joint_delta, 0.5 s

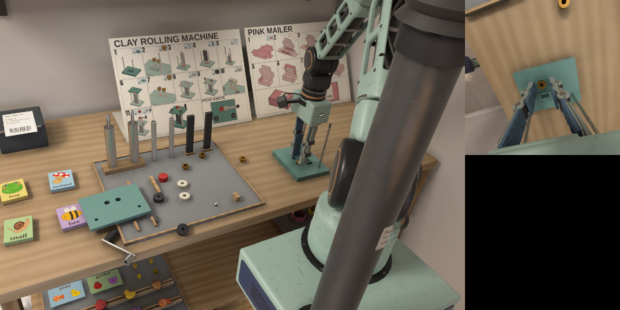R joints 42 41 16 105 -18 36 -103, 452 -241 50, 0 0 -100, 100 -4 0, 30. Torso joints 417. Base. Camera -280 430 698, 70 -43 -57, -47 -88 9

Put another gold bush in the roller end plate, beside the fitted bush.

R382486506470515542624506 B500500500
